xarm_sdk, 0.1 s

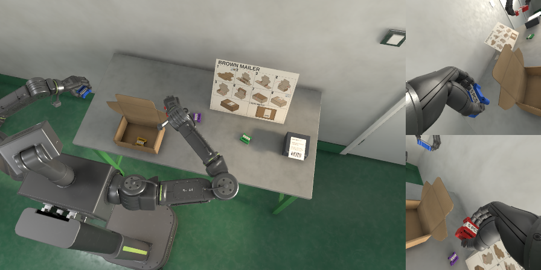R 470 -202 1144, 20 14 -97, 80 55 24, 41, tips 13 12 105, 18 66 105, 4 66 105, -10 67 102, -23 62 92. L 472 199 1142, 20 -14 -97, -79 56 -24, 36, tips 12 -14 104, 18 -66 106, 3 -60 105, -11 -66 102, -23 -59 92. Base. Camera -86 -519 2237, 39 12 -91, 25 -97 -3
right.set_servo_cartesian([469.9, -202.4, 1143.5, 166.0, 0.1, 124.5])
right.set_gripper_position(432)
right.move_thumb(12.5, 12.4, 104.7)
right.move_index(18.1, 65.5, 105.4)
right.move_middle(3.6, 66.4, 105.5)
right.move_ring(-10.1, 67.1, 102.3)
right.move_little(-23.0, 61.8, 91.5)
left.set_servo_cartesian([471.9, 199.2, 1142.4, -166.0, 0.1, -125.4])
left.set_gripper_position(383)
left.move_thumb(12.4, -14.1, 104.4)
left.move_index(18.3, -66.2, 105.7)
left.move_middle(3.1, -59.8, 105.2)
left.move_ring(-11.4, -66.4, 102.4)
left.move_little(-23.4, -58.9, 92.0)
base.move(0.0, 0.0, 0.0)

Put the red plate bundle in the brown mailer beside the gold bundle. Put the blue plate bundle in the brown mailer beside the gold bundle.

right.set_servo_cartesian([467.7, -184.5, 1117.8, 167.0, 0.2, 125.8])
right.set_gripper_position(275)
right.move_thumb(13.7, 34.5, 100.5)
right.move_index(17.6, 53.8, 104.1)
right.move_middle(3.1, 60.5, 104.1)
right.move_ring(-10.0, 64.3, 102.1)
right.move_little(-22.9, 61.7, 91.5)
left.set_servo_cartesian([467.9, 182.1, 1116.5, -167.2, 0.2, -124.4])
left.set_gripper_position(226)
left.move_thumb(12.4, -36.1, 99.4)
left.move_index(18.1, -54.2, 104.1)
left.move_middle(3.4, -53.2, 103.2)
left.move_ring(-10.7, -63.5, 101.5)
left.move_little(-23.2, -59.3, 91.9)
base.move(-0.2, 0.0, 0.0)
